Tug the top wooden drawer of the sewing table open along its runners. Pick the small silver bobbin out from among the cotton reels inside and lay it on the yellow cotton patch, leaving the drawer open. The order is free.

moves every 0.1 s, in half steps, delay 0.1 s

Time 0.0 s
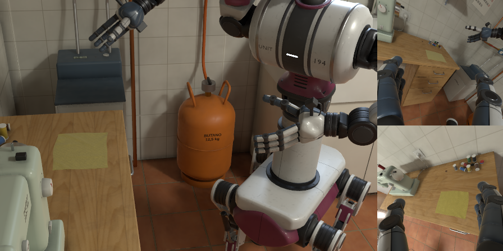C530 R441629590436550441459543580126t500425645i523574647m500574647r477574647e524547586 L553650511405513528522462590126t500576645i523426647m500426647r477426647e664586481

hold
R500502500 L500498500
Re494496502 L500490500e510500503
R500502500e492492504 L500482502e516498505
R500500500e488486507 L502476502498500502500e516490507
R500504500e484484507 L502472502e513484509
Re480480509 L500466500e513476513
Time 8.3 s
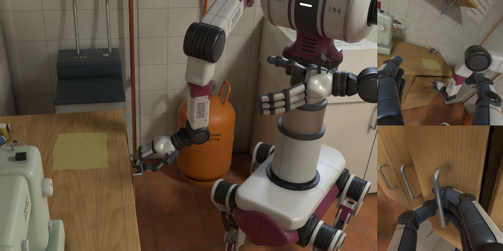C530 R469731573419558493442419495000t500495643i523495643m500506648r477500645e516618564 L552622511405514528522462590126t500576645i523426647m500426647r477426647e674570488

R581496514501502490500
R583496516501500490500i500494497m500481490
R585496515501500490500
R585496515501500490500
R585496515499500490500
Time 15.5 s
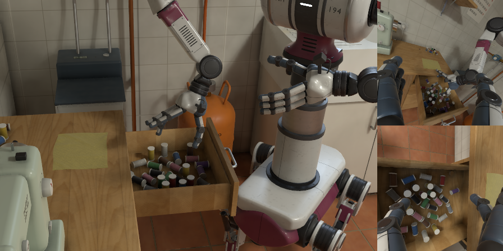C530 R498694559462585463413454483109t500435645i523603629m500561647r477598633e475583600 L553622511405514528522462590126t500576645i523426647m500426647r477426647e674570488

R496516492482512499500t500503500m500496500
R494516492482512499500t500503500m500496500
R494516492484512497500t500503500m500496500
R496516492484512497500t500503500m500496500
R496516492482512499500t500503500m500496500
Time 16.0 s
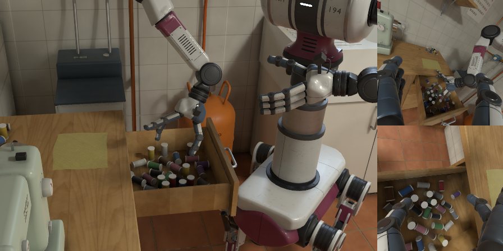C530 R496698556459580456411454500099t500440646i523603629m500556647r477598633e473592603 L553622511405514528522462590126t500576645i523426647m500426647r477426647e674570488

R496514492482510499500t500503500m500496500
R494514494484510497500t500503500m500496500
R494516494484512497500t500504500m500496500
R496516492484512499500m500496500
R496514492484512499500t500504500m500496500
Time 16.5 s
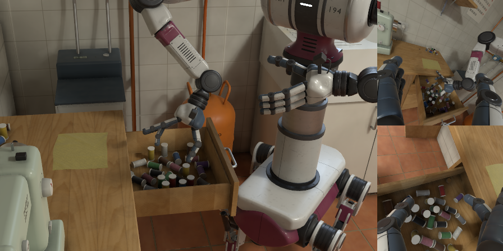C530 R495702554455573449411457516089t500444646i523603629m500550647r477598633e472601606 L553622511405514528522462590126t500576645i523426647m500426647r477426647e674570488

R496514492484512497500t500504500m500495500
R496516494482512497500m500495500
R496516494482512499500t500504500m500495500
R496516494484512499500t500504500m500495500
R496514492484512497500t500504500m500495500
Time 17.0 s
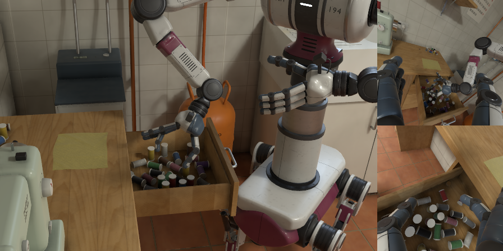C530 R493706552451566443413462532078t500448646i523603629m500543647r477598633e473610607 L553622511405514528522462590126t500576645i523426647m500426647r477426647e674570488

R496514492484512497500t500504500m500495500
R494516492484512499500t500504500m500495500
R496516492484510499500t500504500m500495500
R496518494486508499500t500504500m500495500
R494518496488508499500m500495500
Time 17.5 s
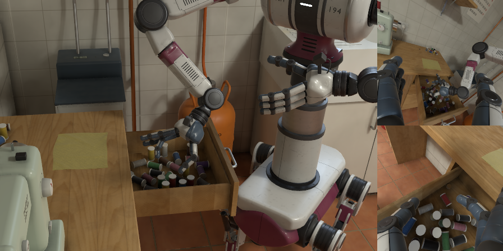C530 R492710550446559440416470546065t500453646i523603629m500536647r477598633e475617608 L553622511405514528522462590126t500576645i523426647m500426647r477426647e674570488

R494520494490506499500t500503500m500495500
R494522494492504498500t500504500m500495500
R494526496494504500500m500495500
R494526496t500504500m500494500
R494526496498502500500t500505500m500494500
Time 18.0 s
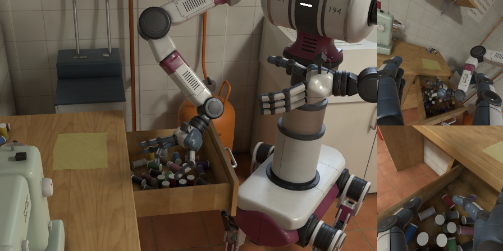C530 R490715549443555438419474552055t500457646i523603629m500530647r477598633e477622608 L553622511405514528522462590126t500576645i523426647m500426647r477426647e674570488

R492526496m500494500
R492528498t500505500m500494500
R490526497t500505500m500494500
R490526497t500505500m500494500
R488524495t500506500m500494500
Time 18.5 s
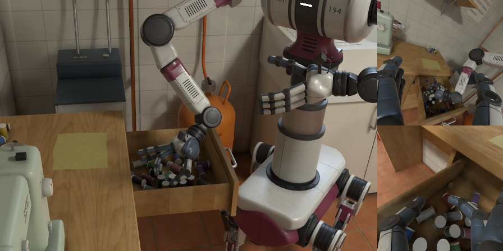C530 R488722548443554438419474553040t500463646i523603629m500521647r477598633e480627606 L553622511405514528522462590126t500576645i523426647m500426647r477426647e674570488

R486520495t500506500m500494500
R488516495t500506499m500494499
R490512497t500507499m500494499
R492508496t500506500m500496500
R494504498t500505500
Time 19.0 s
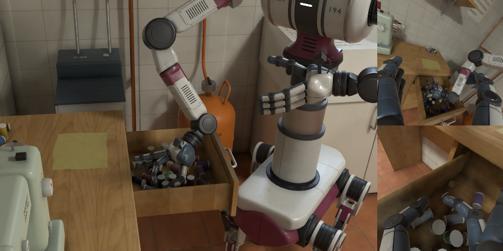C530 R485727547443554438419474553024t500471645i523603629m500513646r477598633e481629606 L553622511405514528522462590126t500576645i523426647m500426647r477426647e674570488

Rt500505500
Rt500506500
Rt500505500
Rt500505500
Rt500505500
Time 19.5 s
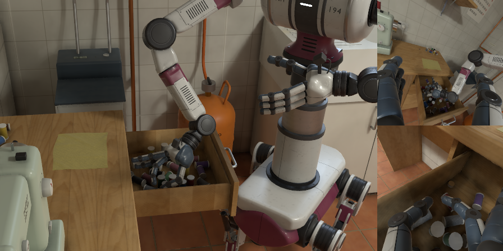C530 R484728546443554438419474553014t500479645i523603629m500510647r477598633e481629606 L553622511405514528522462590126t500576645i523426647m500426647r477426647e674570488

Rt500505500
Rt500505500
Rt500505500
R494504498t500504498m500493497r500504497
R484508495t500503500m500499500r500504496
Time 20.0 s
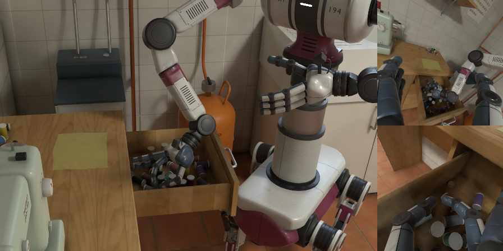C530 R484727546443554438419474553008t500485645i523603629m500510647r477598633e481629606 L553622511405514528522462590126t500576645i523426647m500426647r477426647e674570488

R473510489m500501500
R467512488m500503501e498502506
R463514486
R461516488
R459514486
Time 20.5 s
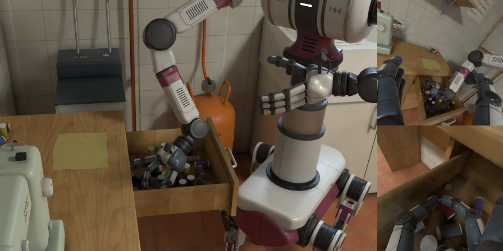C530 R476731543443554438419474553004t500488645i523603629m500510646r477602629e481630606 L553622511405514528522462590126t500576645i523426647m500426647r477426647e674570488

R459514486
R461514486
R461516486
R461516486
R463516486
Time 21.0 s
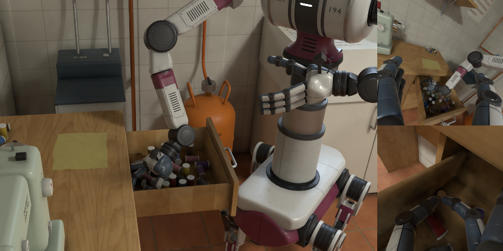C530 R465735540443554438419474553004t500488645i523603629m500510646r477602629e483632605 L553622511405514528522462590126t500576645i523426647m500426647r477426647e674570488

R465514488
R473514491
R482512495
R490510497
R494506498
